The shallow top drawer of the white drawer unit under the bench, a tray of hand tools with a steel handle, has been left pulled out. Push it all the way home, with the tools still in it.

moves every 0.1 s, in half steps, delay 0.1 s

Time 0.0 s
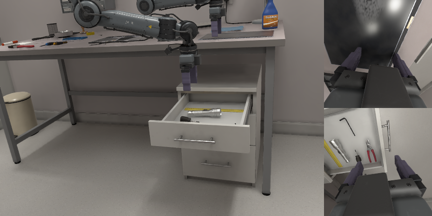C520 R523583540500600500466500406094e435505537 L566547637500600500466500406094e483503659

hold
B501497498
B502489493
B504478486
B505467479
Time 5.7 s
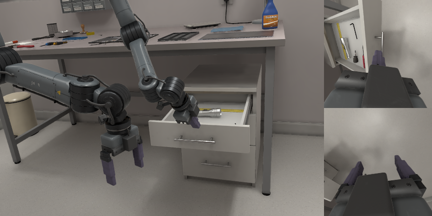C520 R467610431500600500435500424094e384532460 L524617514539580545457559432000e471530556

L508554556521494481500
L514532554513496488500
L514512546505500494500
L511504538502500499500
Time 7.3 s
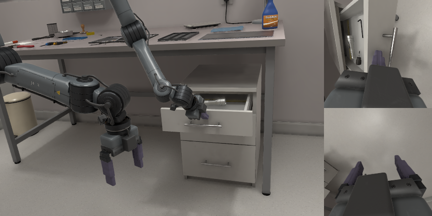C520 R466610431500600500435500424094e384532460 L540627566547568556467572439000e469530576

L535498602
L535498602
L535498602
L535496602
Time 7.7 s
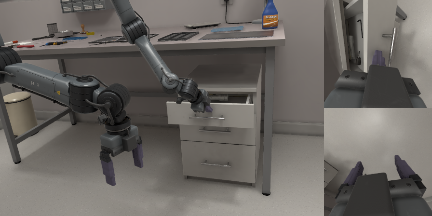C520 R466609431500600500435500424094e384532460 L548627586547569555467572439000e469528587

L535496602
L534496600
L532496595
L530496585
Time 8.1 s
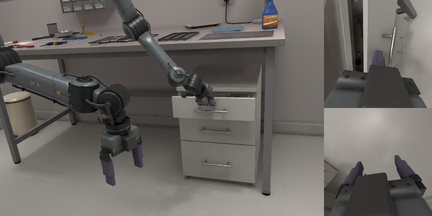C520 R466610431500600500435500424094e384532460 L555627606547569555467572439000e470525594

L527496576
L521496563
L517496549
L513496538
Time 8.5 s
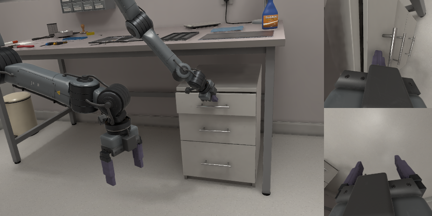C520 R466610431500600500435500424094e384532460 L560627620547568555467572439000e474523595

L511496528
L507498517
L503500510
L503502510
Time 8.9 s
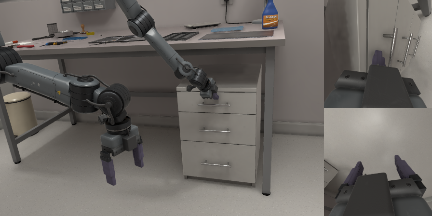C520 R467610431500600500435500424094e384532460 L562626625547568556467573440000e476522595

L504500513
hold
hold
hold
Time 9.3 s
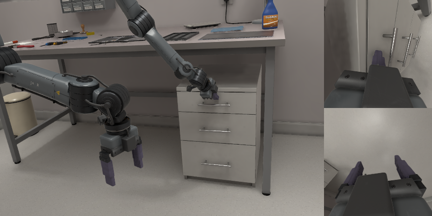C520 R466610430500600500435500424094e384532460 L562627625547568556467572440000e476522595

hold
hold
L500494508
L495488504
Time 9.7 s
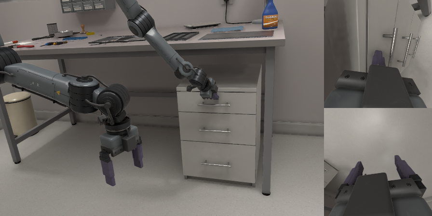C520 R466610431500600500435500424094e384532460 L562627625547568556467572440000e476522595

L486474489e473490543
L476462476500500500540
L468454462500500500540
L463450455500500500540
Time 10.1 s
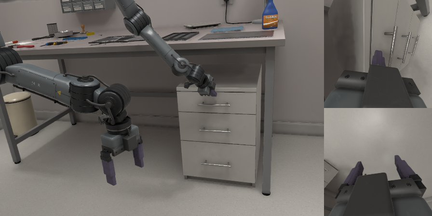C520 R467610431500600500435500424094e384532460 L558620622547568556467573440000e471520604

L460446451500500500540
L462446455500500500540
L467452460500500500540
L471462467500500500540
